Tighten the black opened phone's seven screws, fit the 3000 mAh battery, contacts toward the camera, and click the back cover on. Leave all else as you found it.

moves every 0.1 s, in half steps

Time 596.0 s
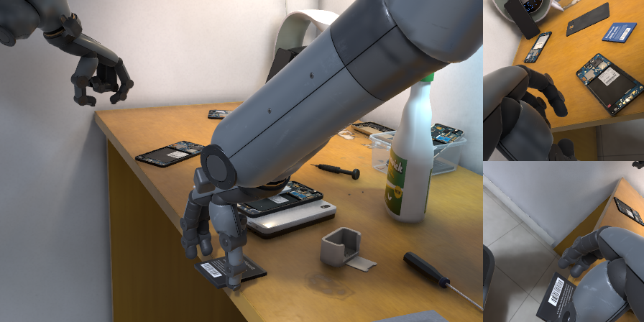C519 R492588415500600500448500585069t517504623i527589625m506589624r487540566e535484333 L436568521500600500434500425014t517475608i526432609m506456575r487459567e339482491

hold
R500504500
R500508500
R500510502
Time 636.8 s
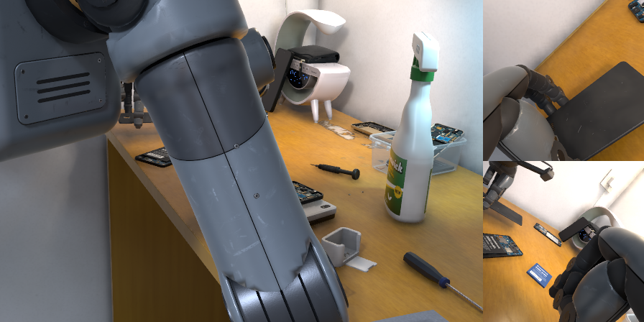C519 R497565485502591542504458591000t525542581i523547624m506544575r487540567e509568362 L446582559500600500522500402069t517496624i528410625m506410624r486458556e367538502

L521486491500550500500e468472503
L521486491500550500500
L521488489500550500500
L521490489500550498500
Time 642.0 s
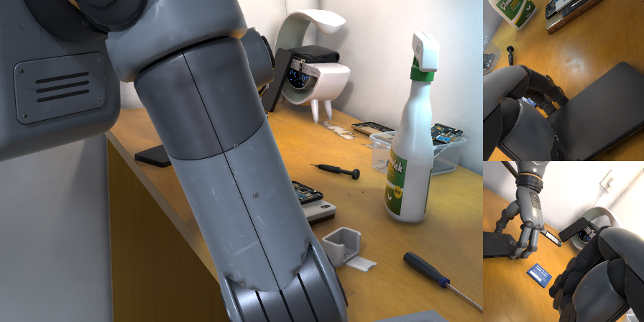C519 R497565485502591542504458591000t525542581i523547624m506544575r487540567e509568362 L473590537501600499418501558069t517496624i528410625m506410624r486458556e379528511

hold
Lt500490500r500499500
hold
hold
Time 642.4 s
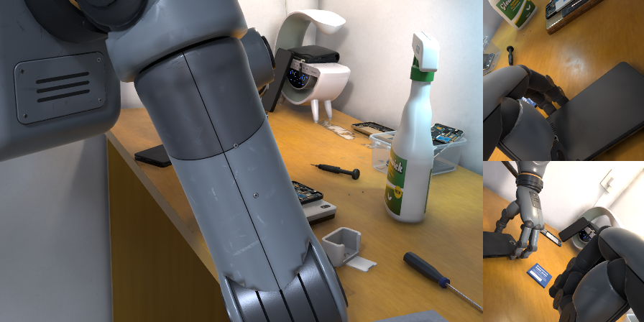C519 R497565485502591542504458591000t525542581i523547624m506544575r487540567e509568362 L473589537501600499418501558069t517496624i528410625m506410624r486457556e379528511

hold
Lt500493500i500503500m500505499
Lt500498500i500501500m500501500
Lt500501500i500499500m500499500
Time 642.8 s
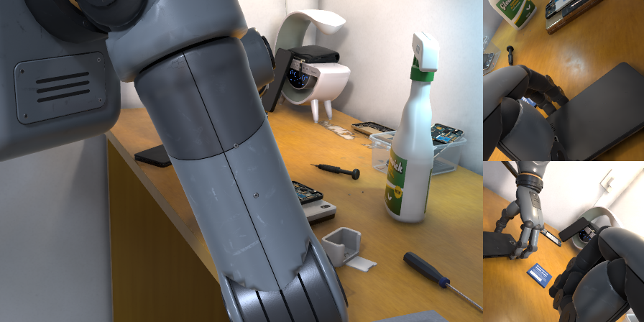C519 R497565485502591542504458591000t525542581i523547624m506544575r487540567e509568362 L473590537501600499418501558070t517497623i528410625m506410624r486457556e379528511

Lt500501500i500498500m500498500
Lt500502500i500498500m500498500
Li500498500m500498500
Lm500498500
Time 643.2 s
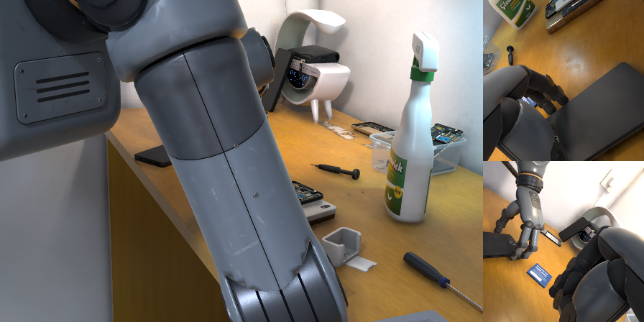C519 R497565485502591542504458591000t525542581i523547624m506544575r487540567e509568362 L473590537501600499418501558075t517499623i528407625m506408624r486457556e379528511

hold
hold
hold
Lt500503500i500498500m500497500
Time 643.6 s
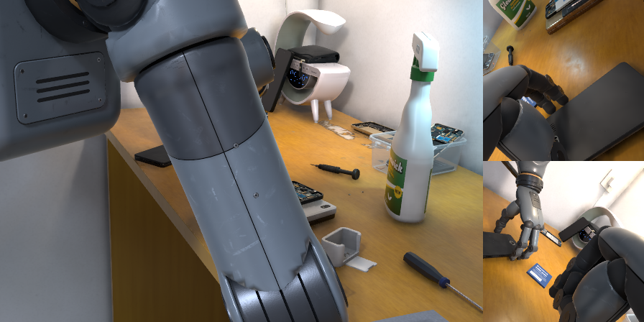C519 R497565485502591542504458591000t525542581i523547624m506544575r487540567e509568362 L473590537501600499418501558076t516499623i528407625m506407624r486457556e379528511

L498498500t500505500i500496500m500496500r500502504
L498494500r500501505
L500486500r500501505
L500476500r500501506
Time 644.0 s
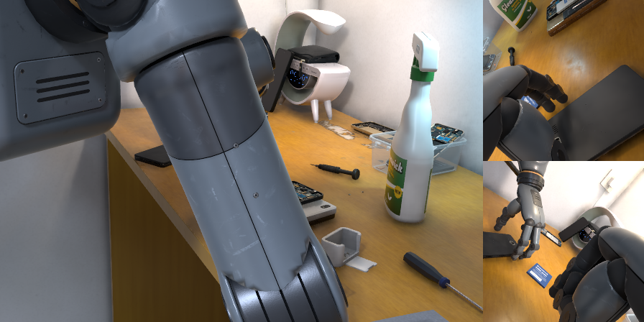C519 R497565485502591542504458591000t525542581i523547624m506544575r487540567e509568362 L473587537501600499418501558084t516504623i528403625m506403624r487458562e379527511

L500464500
L500458500r500501504
L500472500
hold
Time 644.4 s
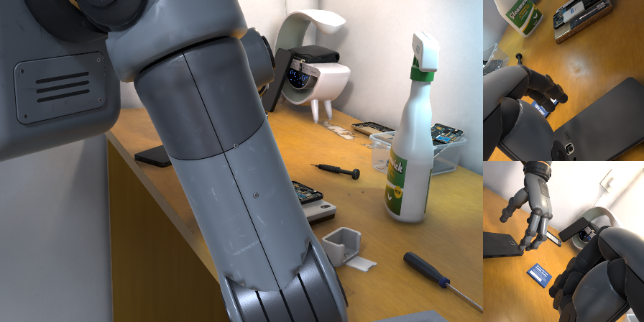C519 R497565485502591542504458591000t525542581i523547624m506544575r487540567e509568362 L473581537501600499418501558084t516504623i528403625m506403624r487460566e378525511

L500500500
hold
Lt501499500i500499500
Lt520488502i501490497m500495501r500500502
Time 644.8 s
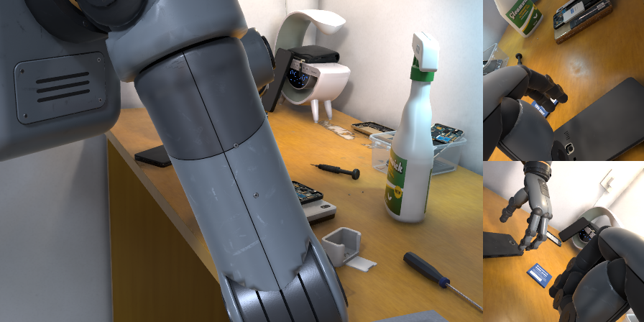C519 R497565485502591542504458591000t525542581i523547624m506544575r487540567e509568362 L473581537501600499418501558084t517504623i528403625m506403624r487460566e378525512

Lt549462494i503476490m500480499r500499519
Lt557435476i504466482m500465493r498470548
Lt534420458i504468479m500458484r494419543
Lt493427456i502481485m500470483r491401510
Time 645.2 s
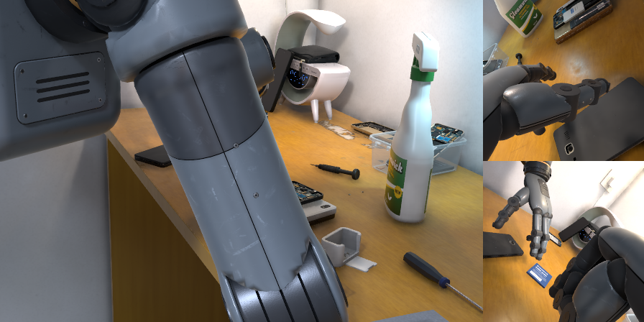C519 R497565485502591542504458591000t525542581i523547624m506544575r487540567e509568362 L473581537501600499418501558050t581429593i532365605m506361614r483408621e378525512

Lt479454472i501491492m500486489r493426481
Lt487483490i500498498m500494495
Lt494499502i499512511m500507506r499494494
Lt495514510i495542526m500548519r503527517
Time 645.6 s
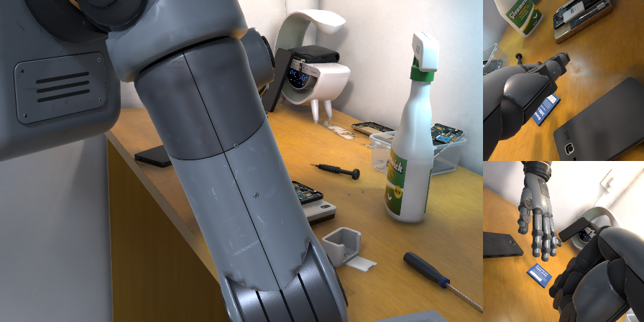C519 R497565485502591542504458591000t525542581i523547624m506544575r487540567e509568362 L473581537501600499418501558025t563400576i533363603m506353608r478357599e378525512

Lt487528512i492573525m500590500r507577515
Lt477540508i493573512m500586466r508596478
Lt469543497m500552450r505569450
Lt476530495r502527459
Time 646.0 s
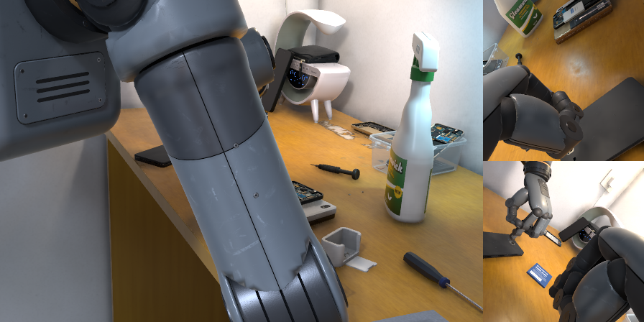C519 R497565485502591542504458591000t525542581i523547624m506544575r487540567e509568362 L473581537501600499418501558000t536445587i524449625m506454582r487459578e378525512

hold
Lt489507494i500501500r500500494
L497500497497500495500t493502497
L485504486487500478500t497501499
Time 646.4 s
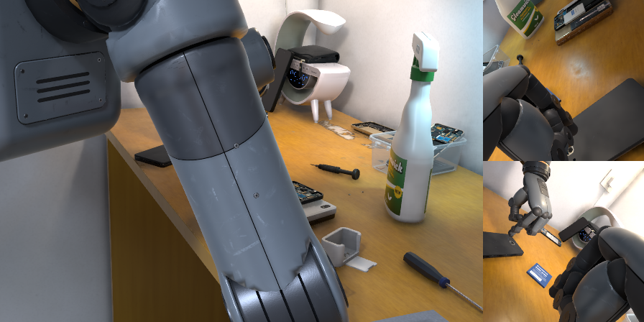C519 R497565485502591542504458591000t525542581i523547624m506544575r487540567e509568362 L473581536504600497418505558000t524456582i524452624m506456575r487460568e377525511

L475512477473500465500t499500498i500501500
L472522479474500463500r500500499
L479530485480500471500t500500499
L492522492487500485500
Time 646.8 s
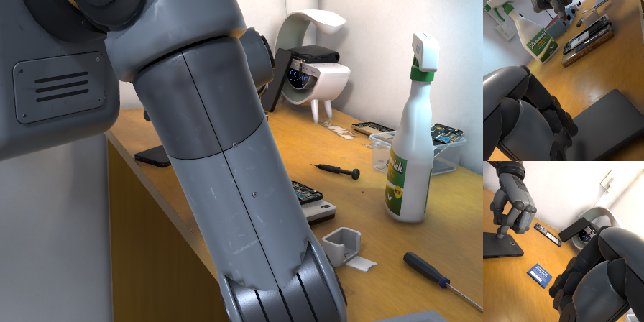C519 R496565485502591542504458591000t525542581i523547624m506544575r487540567e509568362 L468586532527595482423533554000t524456581i524452624m506456575r487460567e369532506

L499508496495500495500
hold
hold
hold
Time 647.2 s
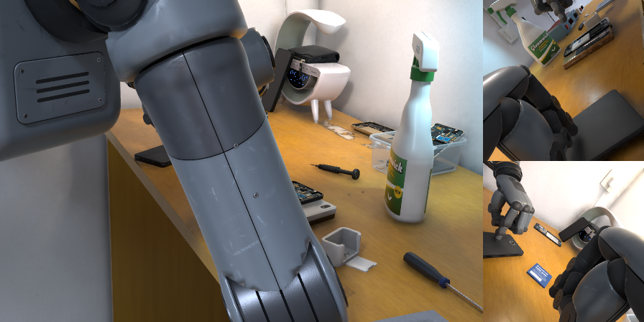C519 R497565485502591542504458591000t525542581i523547624m506544575r487540567e509568362 L468586531528594481423534554000t524456581i524452624m506456575r487460567e369533505

L500502500
L502506500
L500506500
L500506500
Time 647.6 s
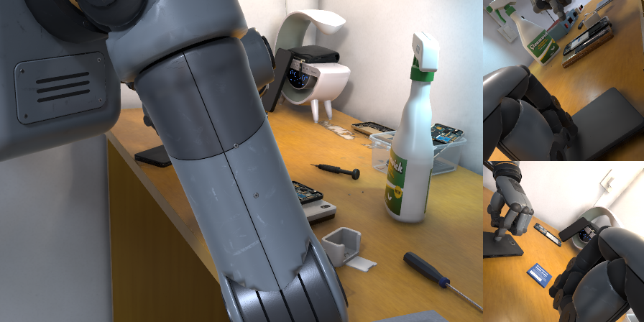C519 R497565485502591542504458591000t525542581i523547624m506544575r487540567e509568362 L468587532528594481423534554000t524456581i524452624m506456575r487460567e369534505

hold
L500504498
L500504498
L500504500
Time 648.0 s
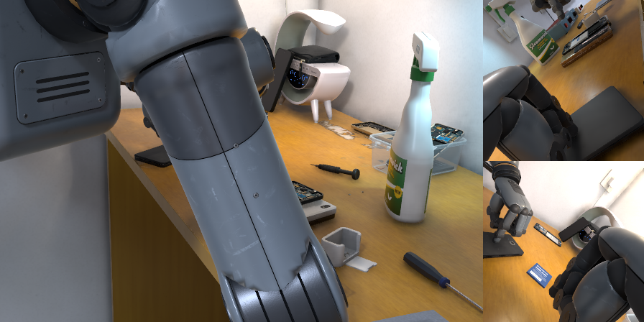C519 R497565485502591542504458591000t525542581i523547624m506544575r487540567e509568362 L468588531528594481423534554000t524456581i523453624m506456575r487460567e369534505

L500506500
L500508500
L500510500i500501500
hold
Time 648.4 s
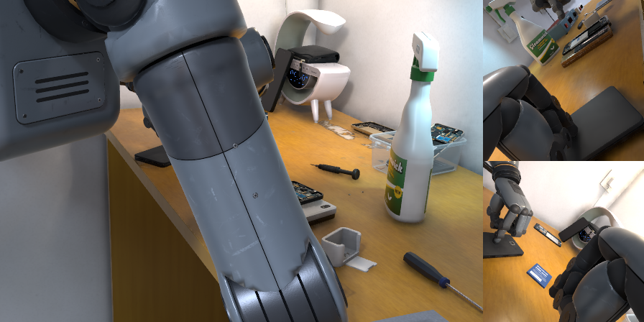C519 R496565485502591542504458591000t525542581i523547624m506544575r487540567e509568362 L468588531528594481423534554000t524456581i524453624m506456575r487460567e370534505

L500512500
L500516500
hold
L498518501
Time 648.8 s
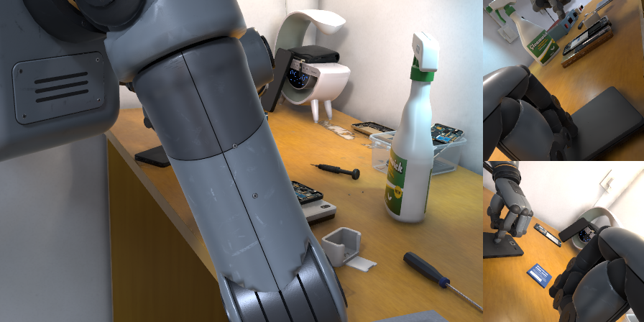C519 R496565485502591542504458591000t525542581i523547624m506544575r487540567e509568362 L468588531528594481423534554000t524456581i523453624m506456575r487460567e370534505

L498520501
L498522500
L498524500
L498524500
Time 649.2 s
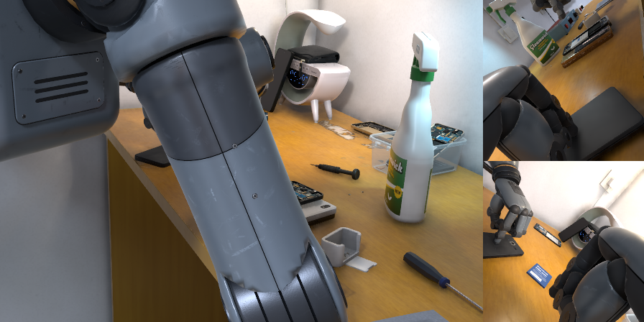C519 R496565485502591542504458591000t525542581i523547624m506544575r487540567e509568362 L468588531529594481423535554000t524456581i523453624m506456575r487460567e370534505

L498526501
L498528501
L500528500
L500530500
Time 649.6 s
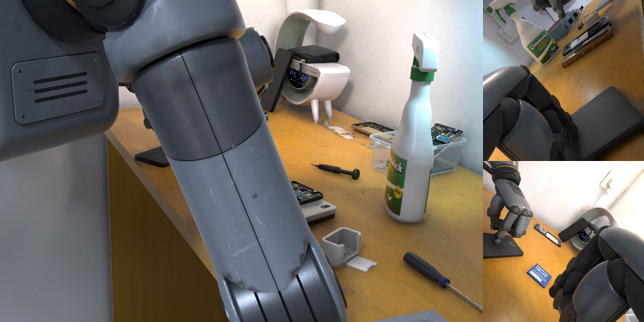C519 R496565484502591542504458591000t525542581i523547624m506544575r487540567e509568362 L469588531529594480423535554000t524456581i523453624m506456575r487460567e370535505

L498532501i500501500
L498534501
L498536500
L500536500
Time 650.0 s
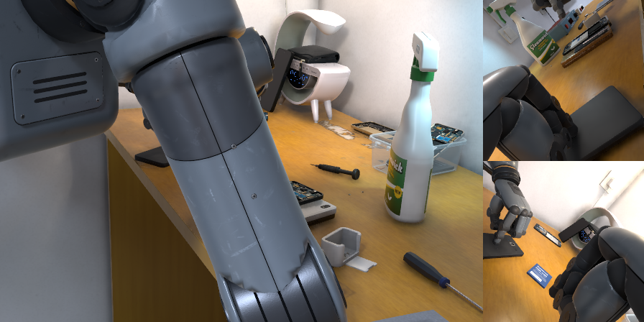C519 R496565484502591542504458591000t525542581i523547624m506544575r487540567e509568362 L468588532529594480423535554000t524457581i523453624m506456575r487460567e370535505

L500538500
L500540500
hold
L503504505500500500500i500499500
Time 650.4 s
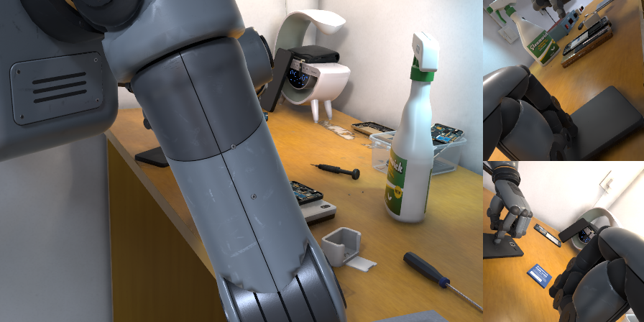C519 R496565484502591542504458591000t525542581i523547624m506544575r487540567e509568362 L468588531529594480424535554000t524457581i523453624m506456575r487460567e371535505

hold
hold
Li500501500
hold
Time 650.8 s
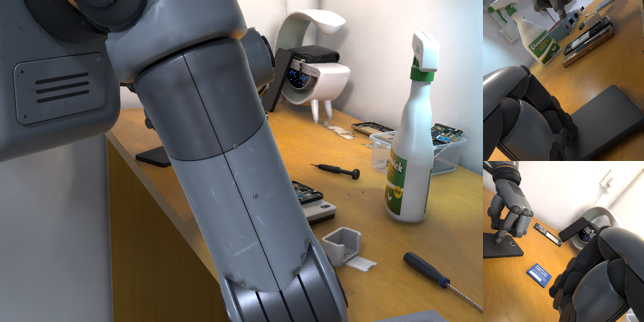C519 R497565485502591542504458591000t525542581i523547624m506544575r487540567e509568362 L469588532529594480424535554000t524457581i523453624m506456575r487460567e371535505

R500502502 L498506501i500499500
Li500501500
hold
Li500500501
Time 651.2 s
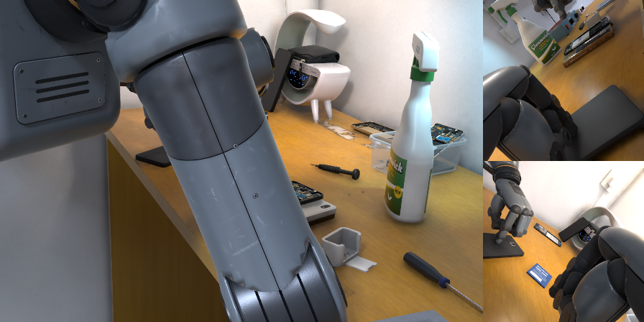C519 R496565485502591542504458591000t525542581i523547624m506544575r487540567e509568362 L469588532529593480424535554000t524456581i524452624m506456575r487460567e371535505

Li500502499
L498502500
L500494498
R500500498 L500478500
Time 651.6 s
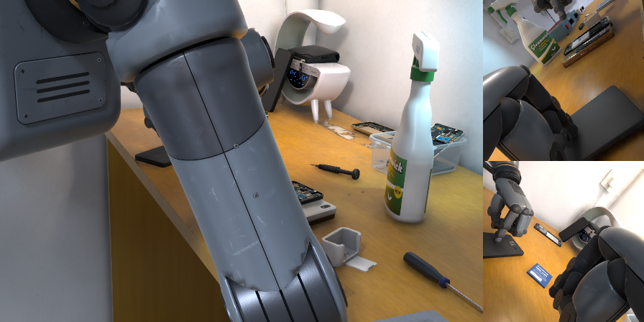C519 R497566485502591542504458591000t525542581i523547624m506544575r487540567e509568362 L469587532529594480424535554000t524457581i523453624m506456575r487460567e370535505

L497452503i500499500
L480438514500494500500
R500500500 L452442530500482502500
L427450546500472502500e429454487
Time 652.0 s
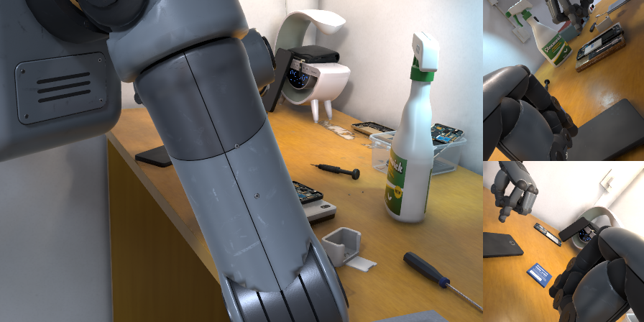C519 R497566485502591542504458591000t525542581i523547624m506544575r487540567e509568362 L462575537530594483419534547000t524457581i523453624m506456575r487460567e364530505

L415454556500466502500e426448482
L412458557500466502500e431450477
L414460558498466500500e439456473
L431466547498474500500e456462479
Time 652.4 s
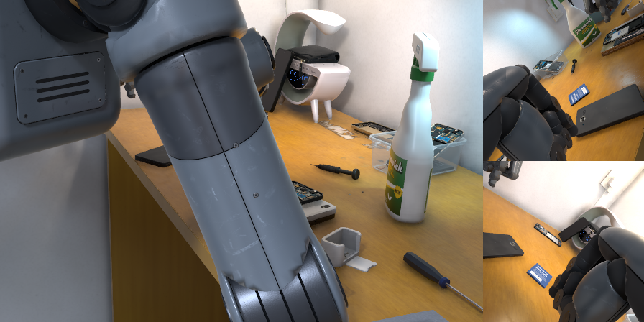C519 R497565485502591542504458591000t525542581i523547624m506544575r487540567e509568362 L444566549533594490409534525000t524457581i523453624m506456575r487460567e349519500

L463482524500486500500
hold
L502502500
hold
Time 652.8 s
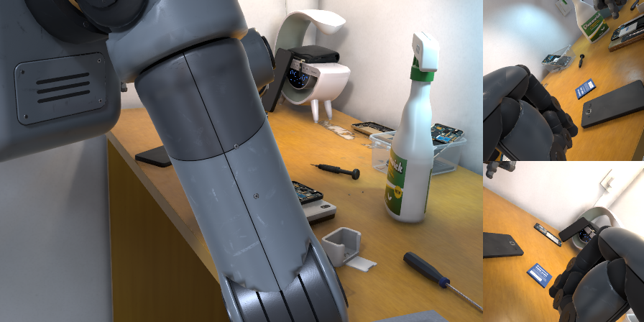C519 R497566485502591542504458591000t525542581i523547624m506544575r487540567e509568362 L441565551533594492409534522000t524457581i523453624m506456575r487460567e346516499

hold
hold
hold
hold
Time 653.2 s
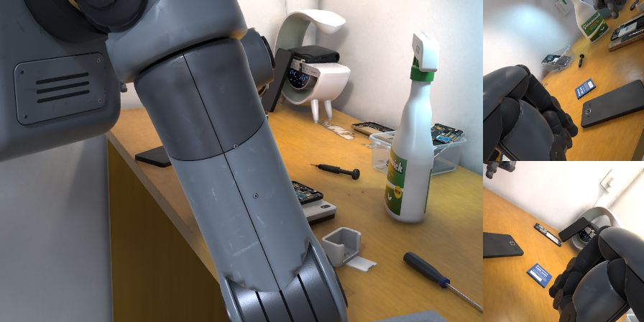C519 R497565485502591542504458591000t525542581i523547624m506544575r487540567e509568362 L441565551533594492409534522000t524457581i523453624m506456575r487460567e346516499

hold
hold
hold
hold
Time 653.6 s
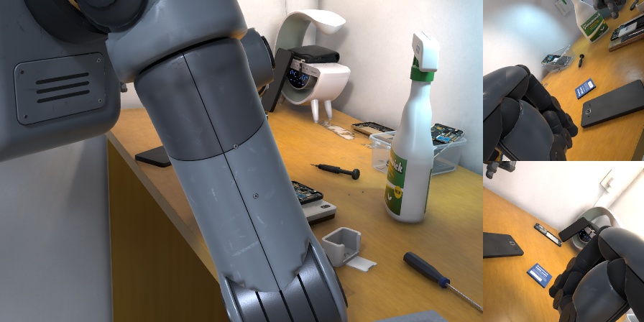C519 R497565485502591542504458591000t525542581i523547624m506544575r487540567e509568362 L441565551533594492409534522000t524457581i523453624m506456575r487460567e346516499

hold
hold
hold
hold
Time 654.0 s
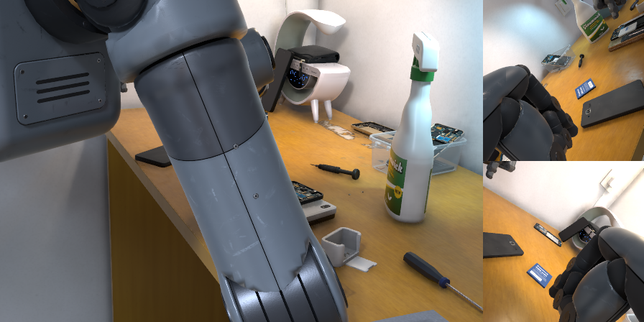C519 R497566485502591542504458591000t525542581i523547624m506544575r487540567e509568362 L441565551533594492409534522000t524457581i523453624m506456575r487460567e346516499

done
